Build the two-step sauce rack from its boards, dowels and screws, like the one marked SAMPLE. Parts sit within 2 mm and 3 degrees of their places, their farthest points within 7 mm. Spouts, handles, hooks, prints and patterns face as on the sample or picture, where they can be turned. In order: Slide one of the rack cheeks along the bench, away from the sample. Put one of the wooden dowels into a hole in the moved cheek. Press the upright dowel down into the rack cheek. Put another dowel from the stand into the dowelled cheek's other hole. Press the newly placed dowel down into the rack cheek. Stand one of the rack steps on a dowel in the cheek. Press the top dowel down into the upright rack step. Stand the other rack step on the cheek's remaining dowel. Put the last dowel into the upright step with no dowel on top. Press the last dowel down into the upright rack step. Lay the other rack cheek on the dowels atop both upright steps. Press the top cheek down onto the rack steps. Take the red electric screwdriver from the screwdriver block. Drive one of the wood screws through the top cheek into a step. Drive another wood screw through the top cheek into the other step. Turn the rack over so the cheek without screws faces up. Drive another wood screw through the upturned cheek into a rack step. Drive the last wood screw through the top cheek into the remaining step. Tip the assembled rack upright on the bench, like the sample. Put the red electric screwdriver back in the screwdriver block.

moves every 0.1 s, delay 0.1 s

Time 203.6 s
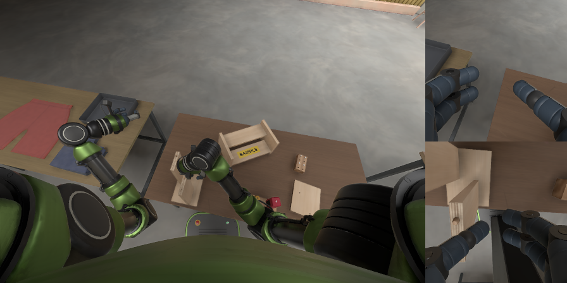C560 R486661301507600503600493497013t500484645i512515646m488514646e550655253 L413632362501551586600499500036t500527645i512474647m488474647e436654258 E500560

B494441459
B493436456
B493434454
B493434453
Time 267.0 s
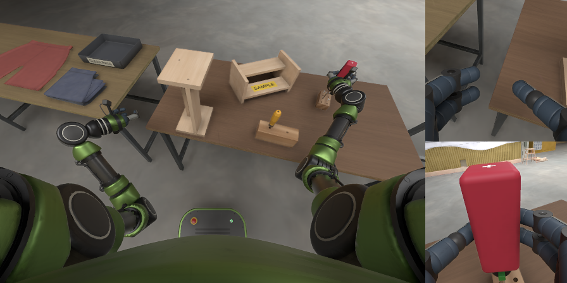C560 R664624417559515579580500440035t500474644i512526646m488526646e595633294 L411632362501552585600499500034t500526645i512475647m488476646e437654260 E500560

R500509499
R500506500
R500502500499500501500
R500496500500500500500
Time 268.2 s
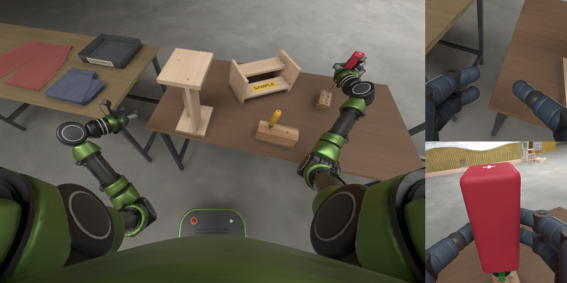C560 R664612416559515579580500440035t500474644i512526646m488526646e596631295 L411632362501552585600500500034t500526645i512475647m488476646e436654259 E500560

hold
R499493498
hold
hold
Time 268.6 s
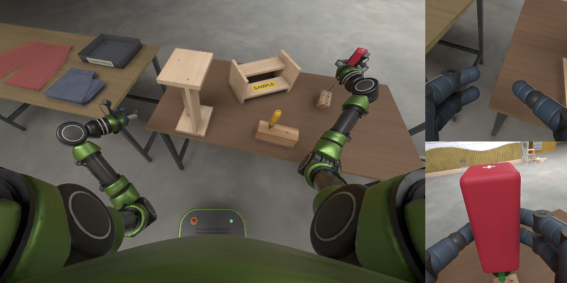C560 R664610416559515579580500440035t500474644i512526646m488526646e597630296 L411632362501552585600500500034t500526645i512475647m488476646e436654259 E500560

hold
R494496498501498500500 L501500499501500502500
R487493497501497500500 L503500500502499504500
R474487495501494500500 L508500501504498508500
R462482493500491500500 L512500502507497513500
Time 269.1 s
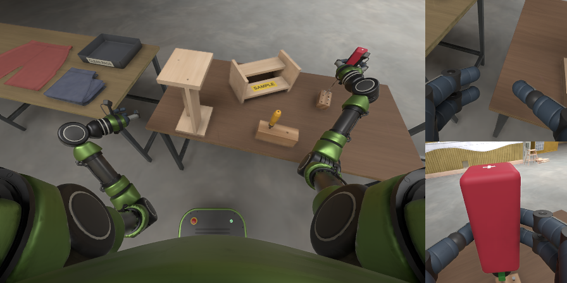C560 R661609416557515581582500442035t500474644i512526646m488526646e596631295 L412632362498551586600503501034t500526645i512475647m488476646e437654258 E500560

R449477491500487500500 L516500503509497517500
R441473490500485500500 L519501504510496521500
R436469489501483500500 L520501504510496523500
R434468489501483500500 L521501504510497524500
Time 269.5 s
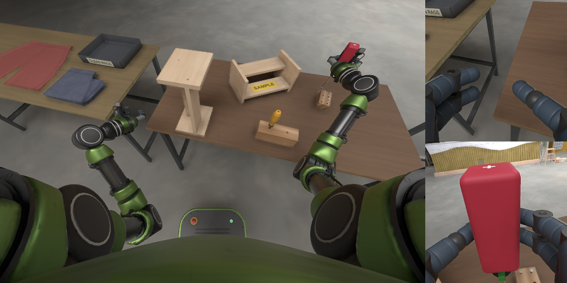C560 R642600413543515589590501457035t500474644i512526646m488526646e592634293 L418632364483539591596526507034t500526645i512475647m488476646e444655252 E500560

R433466490501483501500 L520501504509498525500
R433465490500483500500 L520500504509499525500
R434463490500483500500 L519501504508499526500
R435462490500483500500 L519501504507500526500
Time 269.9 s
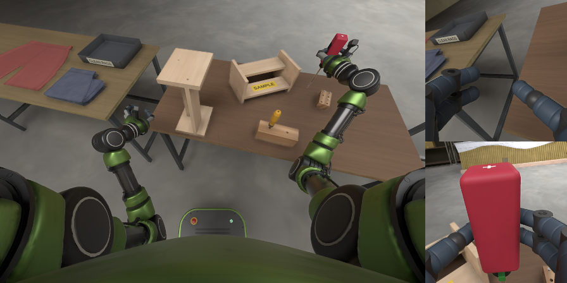C560 R621590410526515596596501474035t500474644i512526646m488526646e589635294 L424632366473524593586551512034t500526645i512475647m488476646e448655244 E500560

R436460490501483500500 L518501504507500526500
R437459491501483500500 L518501504506501526500
R438458492501483500500 L517501504506502526500
R438457492501483500500 L517501504506502526500
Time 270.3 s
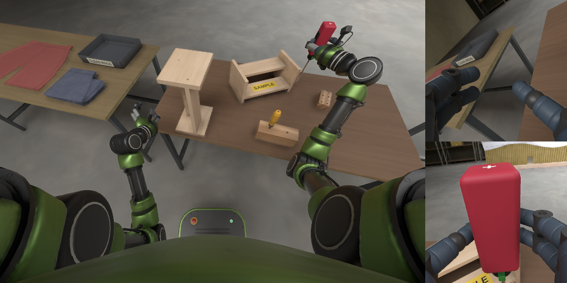C560 R603579408510514598599501489035t500474644i512526646m488526646e587633298 L429632368469512594571569515034t500526645i512475647m488476646e449655238 E500560

R439457492501484500500 L516501504505502526500
R439456492501484500500t500533486i500469486m500468487 L516501504505503526500
R439456492500484500500 L515501504504503526500
R439456492500484500500 L515500504504503526500
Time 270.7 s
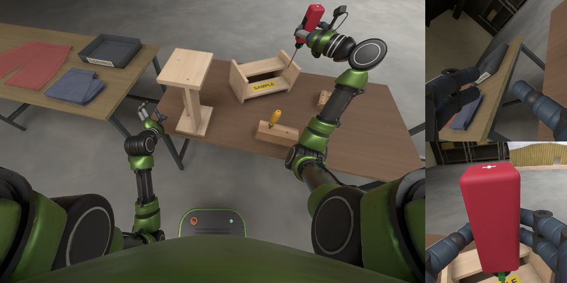C560 R584566407493514599600502506035t500474644i512526646m488526646e585628305 L434632369470498595549586517034t500526645i512475647m488476646e449655235 E500560

R439456492500484500500 L514500504504504526500
R438457492501484500500 L514501503504504526500
R437458492501484500500 L514501503503504526500
R436460491501484500500 L514501503503504526500
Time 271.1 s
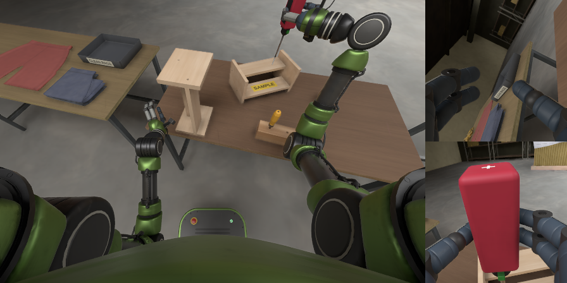C560 R565553405477513596597501523035t500474645i512526646m488526646e581621314 L439632371476486596524595519034t500526645i512475647m488476646e448655233 E500560

R436462491500484500500 L514501503503505526500
R435464491500484499500 L513500504503505526500
R434466491500484499500 L513500504502505526500
R433469491501484499500 L513500504502505526500
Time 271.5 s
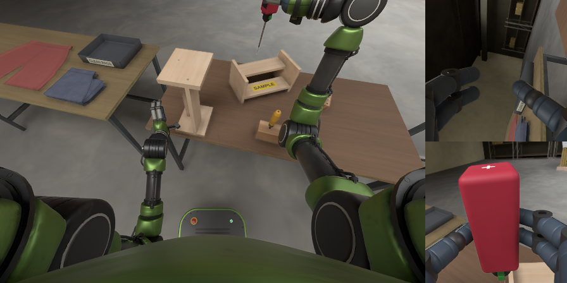C560 R544542402461514591592501540035t500474645i512526646m488526646e575612322 L444633372486478597497598522034t500526645i512475647m488476646e447655232 E500560

R432472490501485500500 L513500503502505526500
R430476490500485500500 L513500503502505526500
R429479489500485500500 L512500503502505526500
R428482489500484500500 L512499503502505526500
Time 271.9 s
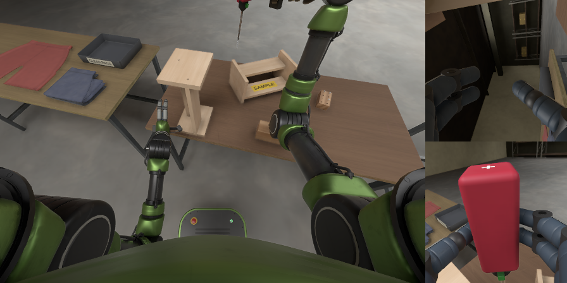C560 R522534400446514583584501554035t500474645i512526646m488526646e564605328 L448633374499474597471593524034t500526645i512475647m488476646e447655232 E500560

R428486489500484500500 L512499503502505526500
R428489489500485499500 L513499503501505526500
R428492488500485499500 L513499503501505526500
R428493488500485499500 L512499503501506526500
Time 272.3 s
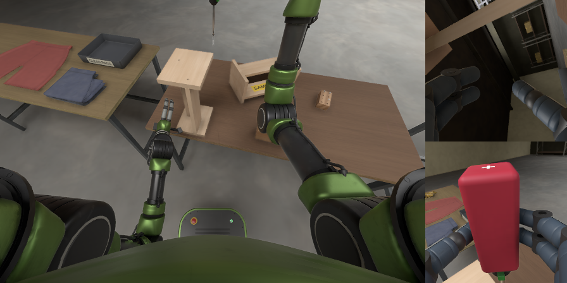C560 R499531397434514573574500567035t500474645i512526646m488526646e552600330 L453633375511474596448581528034t500526645i512475647m488476646e447655233 E500560

R430497488500486500500 L512499503502506526500
R434499489500487500500 L512500503502506526500
R445506490500489500500 L512499503502505526500
R457512492500491500500 L512499503502505526500
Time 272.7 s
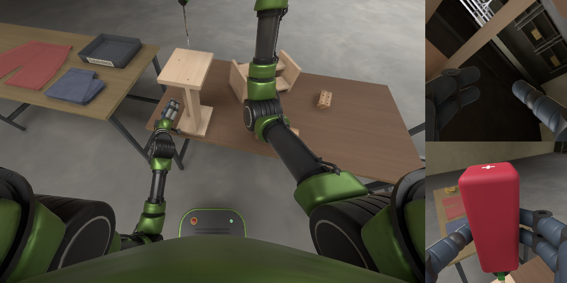C560 R478531393424515563564500577035t500474645i512526646m488526646e541597330 L457633376524478594429563533034t500526645i512475647m488476646e447655234 E500560

R474518494 L513499503501505526500
R486520496 L513499504501506526500
R495518497 L513498504502506526500
R499513498 L512498504502506526500
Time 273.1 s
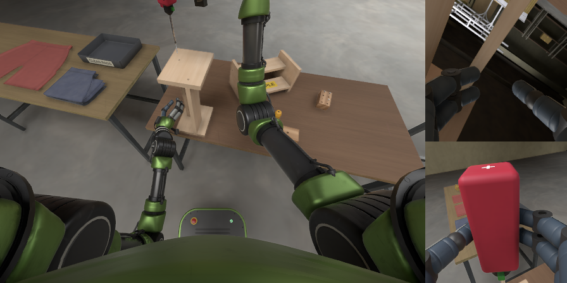C560 R471537392421515559560500580035t500474645i512526646m488526646e538601327 L461633378535485592417540538034t500526645i512475647m488476646e447655236 E500560

L512498503502505526500
L512498503502505526500
L512499502502505524500
R501499498 L511498502502504522500
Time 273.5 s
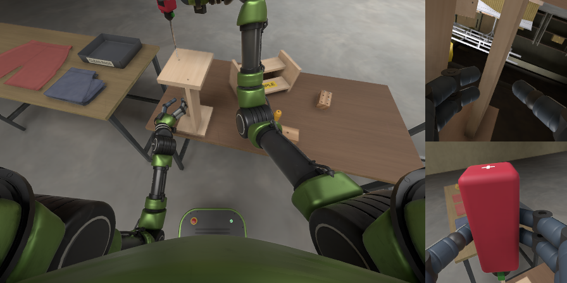C560 R471539392421515559560500580035t500474645i512526646m488526646e538602327 L465633379544494590411515544034t500526645i512475647m488476646e448655238 E500560

L508498501502503517500
L506498501501502512500
L504499500501502506500
hold
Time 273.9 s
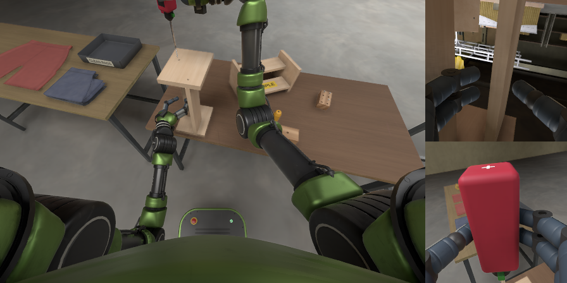C560 R471539392421515559560500580035t500474645i512526646m488526646e538602327 L467633380547500588412500547034t500526645i512475647m488476646e448655239 E500560

hold
hold
L500499499
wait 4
R502499498
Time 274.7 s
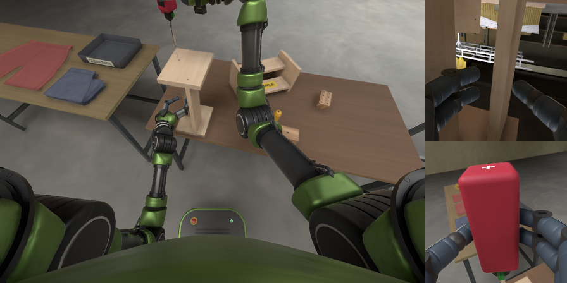C560 R471539392421515559560500580035t500474645i512526646m488526646e538602327 L467633380547500588412500547034t500526645i512475647m488476646e448655239 E500560

hold
hold
hold
hold
L501499499
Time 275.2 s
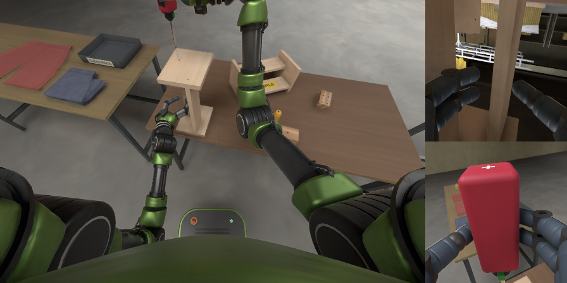C560 R471539392421515559560500580035t500474645i512526646m488526646e538603327 L467633380547500588412500547034t500526645i512475647m488476646e448655239 E500560

R501499499 L501499501
R501500499 L502499503500500501500
R502501499 L503499506
R502501499 L504500510
R502502499500499500500 L505500514t500497500i500504500m500504500
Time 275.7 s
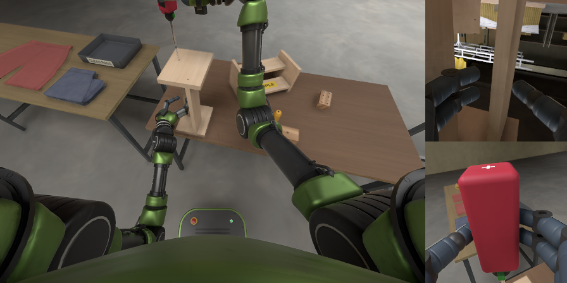C560 R472540392421515559560500580035t500474645i512526646m488526646e538603327 L467633381547500588412500547034t500526645i512475647m488476646e448655241 E500560

R502503499 L505500517t500490500i500505500
R501505499 L505499517i500505500m500505500
R501506499 L505499515t500496500i500505500m500505500
R501507498 L504499512t500498500i500505500m500505500
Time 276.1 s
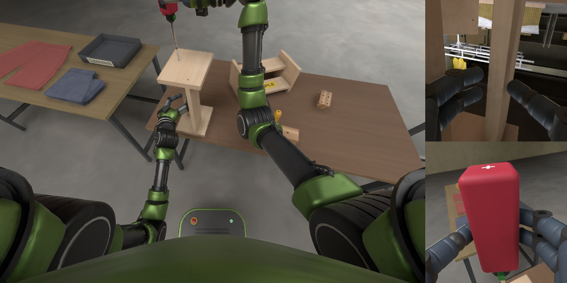C560 R472541392420515558559500581035t500474645i512526646m488526646e539604326 L469633386547500588412500547021t500518645i512480647m488480646e449655246 E500560

R501507498 L503499507t500500501i500501500m500499500
R501508498 L502499504t500490497i500507498m500506498
R500509500 Lt500479490i500515494m500515494
R500506499 L500499501t500474486i500520491m500520492
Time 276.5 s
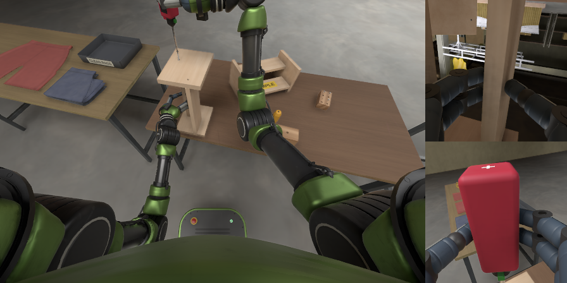C560 R472544392420515558559500581035t500473645i512526646m488526646e539606325 L470633389547500588412500547014t500514645i512483646m488483646e449655249 E500560

R501506499499500500500 L499499500t500479489i500518492m500517493
R501506499 Li500517493
R501506499499500499500 L499499499t500480490m500516494
R500506500
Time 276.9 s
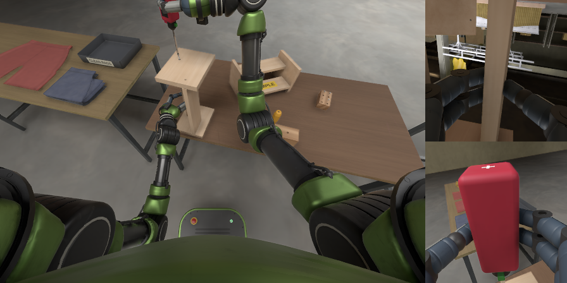C560 R472547393420516558559501581035t500473645i512526646m488526646e539607324 L469633389547500588412500547012t500514644i512484646m488484645e449655249 E500560

R500506500499500499500 L499499499
R500509501
R500510501
R499512502498500499500
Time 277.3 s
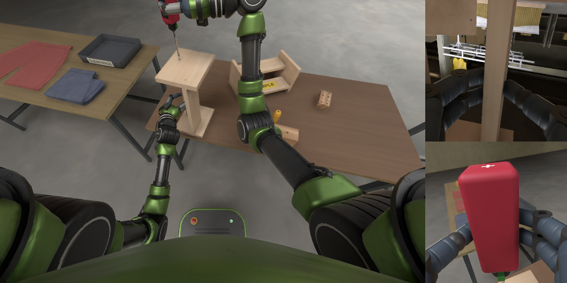C560 R472547393420516558559501581035t500473645i512526646m488526646e539607325 L469633390548500588412500548012t500514644i512484646m488484645e449655249 E500560

R499513502
Rt500536482i500472489m500470488
R499514502
hold
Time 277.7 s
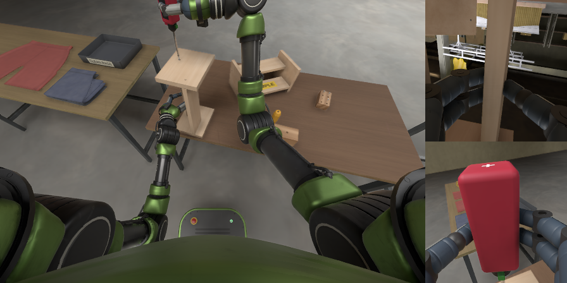C560 R472547393420515558559501581035t500474644i512526646m488526646e539608325 L469633390547500588412500547012t500514644i512484646m488484645e449655250 E500560

R499514503
R499514503
R499514503
hold
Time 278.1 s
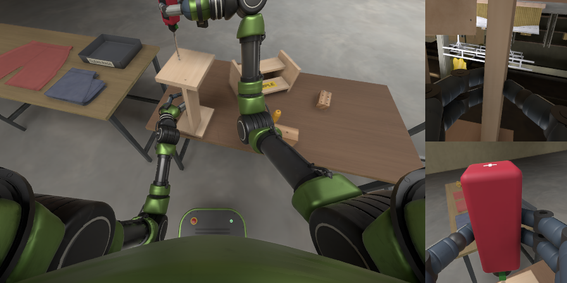C560 R472548393420515558559501581035t500475644i512527646m488527647e539608325 L469633390547500588412500547012t500514644i512484646m488484645e449655250 E500560

R499514502
R499514502
R499514502
hold
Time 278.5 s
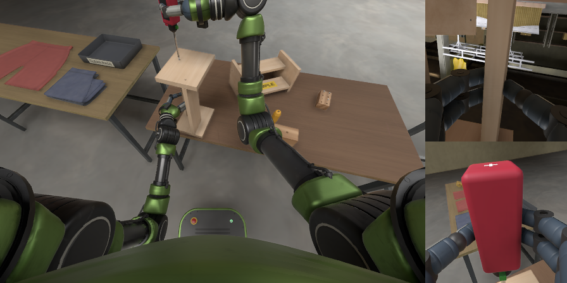C560 R472548393420515558559501581035t500475644i512527646m488527647e539608325 L469633390547500588412500547012t500514644i512484646m488484645e449655250 E500560

hold
hold
hold
hold
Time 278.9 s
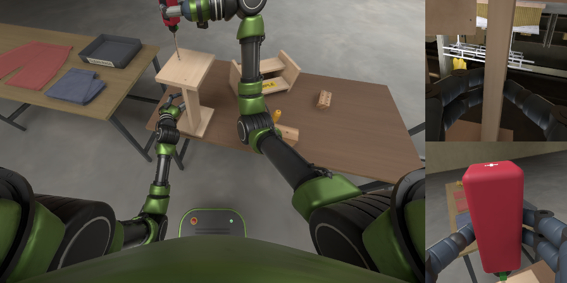C560 R472548393420515558559501581035t500476643i512527647m488528647e539608325 L469633390548500588412500548012t500514644i512484646m488484645e449655250 E500560

R500512502
hold
hold
hold
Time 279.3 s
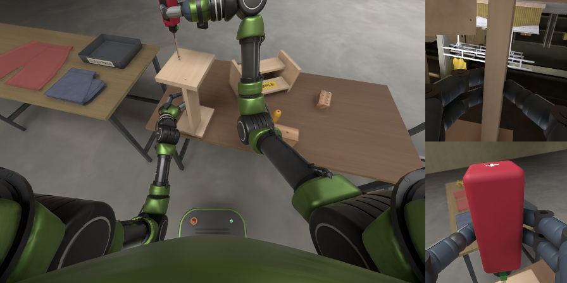C560 R472549393420516558558501581035t500476643i512528647m488528647e539608325 L469633390548500588412500548012t500514644i512484646m488484645e449655250 E500560

hold
R499511501
R500512501
hold
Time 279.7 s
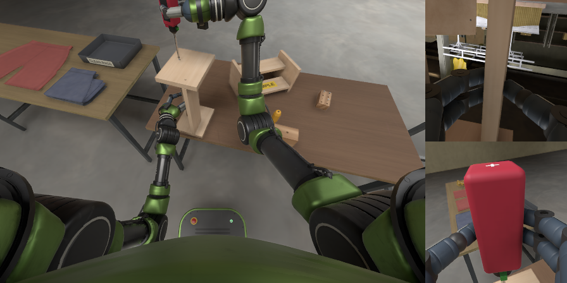C560 R472549393420516558558501581035t500476643i512528647m488528647e539608324 L469633390548500588412500548012t500514644i512484646m488484645e449655250 E500560

R500512502
R500512502
R499512502
R499513502
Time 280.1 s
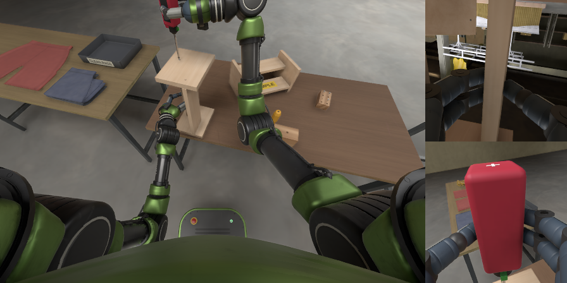C560 R472549394420516557558501581035t500476643i512528647m488528647e539609324 L469633390548500588412500548012t500514644i512484646m488484645e449655250 E500560

Rt500532485i500468488
R500513502
R500513502
R500513502497502498500
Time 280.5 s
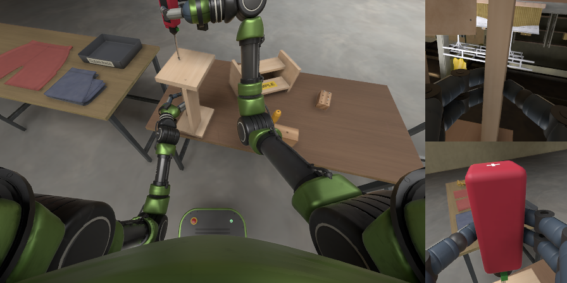C560 R472550394420516557558501581035t500476643i512528647m488528647e539609324 L469633390548500588412500548012t500514644i512484646m488484645e449655250 E500560

R500514502
hold
hold
R499514502
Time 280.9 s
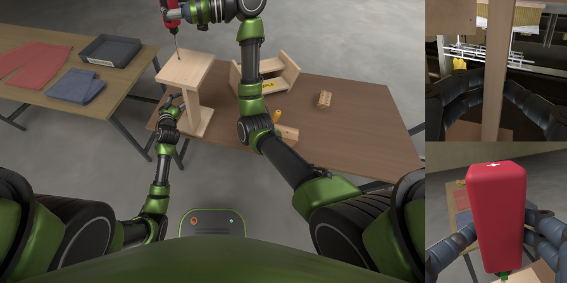C560 R472550394420516558559501581035t500476643i512528647m488528647e539609324 L469633390548500588412500548012t500514644i512484646m488484645e449655250 E500560

R499514502
R499515502
hold
R500515502
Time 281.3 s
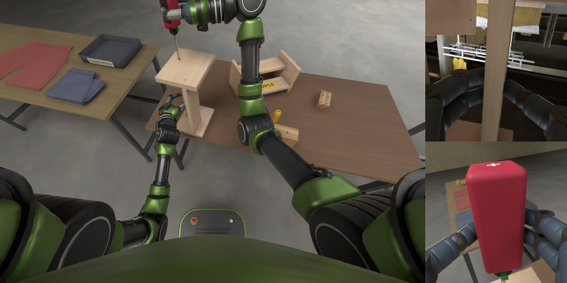C560 R471550394420516558559501581035t500477643i512529647m488529647e539609324 L469633390548500588412500548012t500514644i512484646m488484645e449655250 E500560

R500515502
R500515502 L500499499
R500516502
Li500515494m500515495
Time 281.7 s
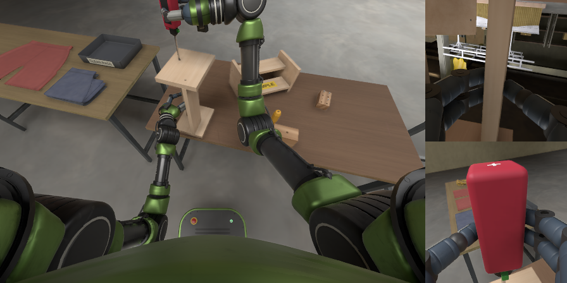C560 R472551394420516558558501581035t500477643i512529647m488529647e539610324 L469633390548500588412500548012t500514644i512484646m488484645e449655250 E500560

R499516503
R499516503
R499516503
hold
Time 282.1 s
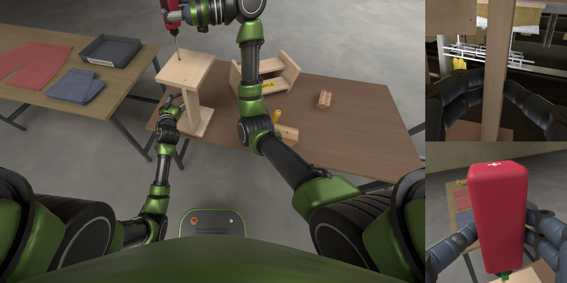C560 R472551394420516558558501581035t500477642i512529647m488529648e539610324 L469633390547500588412500547013t500514644i512484646m488484646e449655250 E500560

R499517502
L500499500t500481491m500514495
R499517503
R499517503
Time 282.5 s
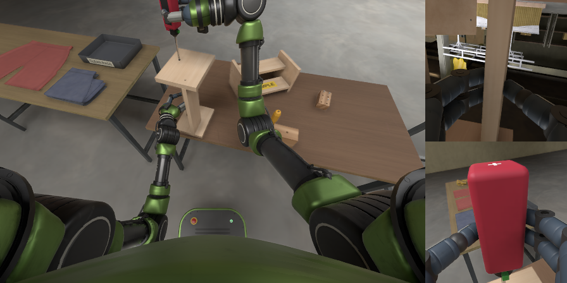C560 R471551394420516557558501581035t500477642i512529647m488529648e539610324 L469633390547500588412500547013t500514644i512484646m488484646e449655250 E500560

R499518503
hold
R500518503 Li500514495
hold
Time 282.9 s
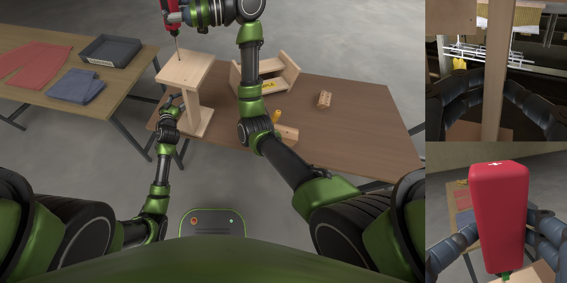C560 R471552394420515557558501581035t500478642i512529648m488529648e539610324 L469633390547500588412500547013t500514644i512484646m488484646e449655250 E500560

R500518503 L500499500
R499519503
hold
R499519504496502497500
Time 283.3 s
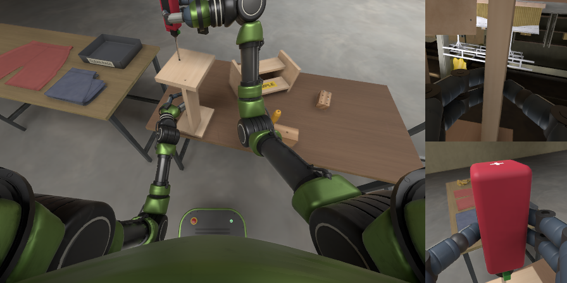C560 R472552394419515557558501581034t500479641i512530648m488530648e540611324 L469633390547500588412499547013t500514644i512484646m488484646e449655250 E500560

hold
hold
hold
hold
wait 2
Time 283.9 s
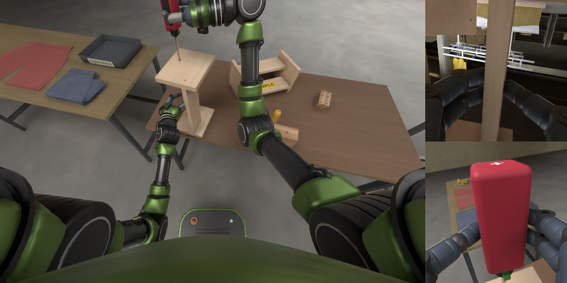C560 R471552394419516557558501582034t500479641i512530648m488530648e539610324 L469633391548500588412499548013t500514644i512484646m488484646e449655251 E500560

L499499501
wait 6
R499520503
hold
hold
hold
R499517503497502498500
R499513502
R500506501498502499500
R501497500499502499500
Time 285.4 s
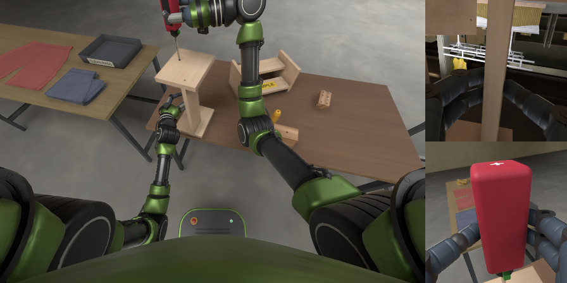C560 R472552394420516557558501581034t500479642i512530648m488530648e539610324 L469633390548500588412499548013t500513644i512484646m488484646e449655250 E500560

R507489499500504500500
R517481499501507500500
R532476499501512500500
R547475500501516499500
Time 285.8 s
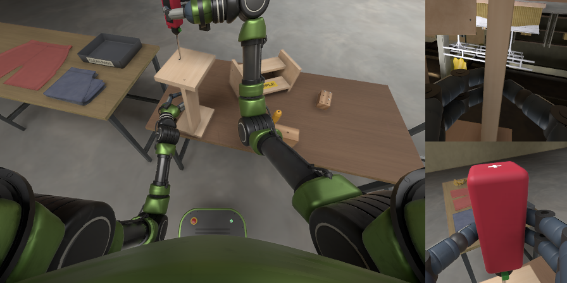C560 R476548393423516562563501578035t500477642i512529648m488529648e541609323 L469633390548500588412500548013t500513644i512484646m488484646e449655249 E500560

R559481501501520499500
R567487503500523498500
R571492504500524498500
R573495504500524498500
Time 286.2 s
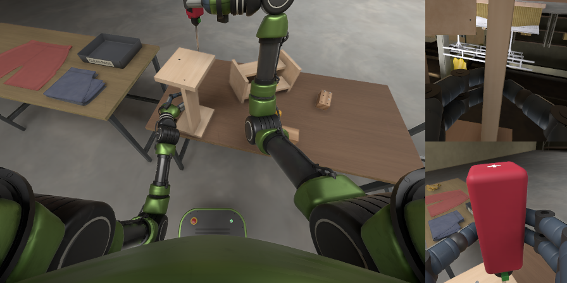C560 R495543395439517578579499562035t500477643i512529647m488529648e548610324 L469633390548500588412500548013t500514644i512484646m488484646e449655249 E500560

R574499504501524499500
R574504504501523499500
R573508504501523499500t500532485i500468488m500467488
R573512504501522499500
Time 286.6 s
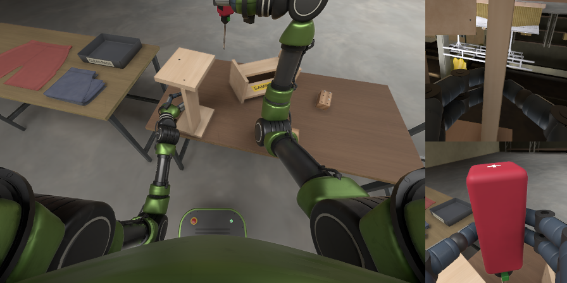C560 R519544397461518590592498540035t500477643i512529647m488529648e557614322 L469633390548500588412500548013t500514644i512484646m488484646e449655249 E500560

R572516504500521499500
R571519504500520499500
R570523503500519499500
R569525503501518499500
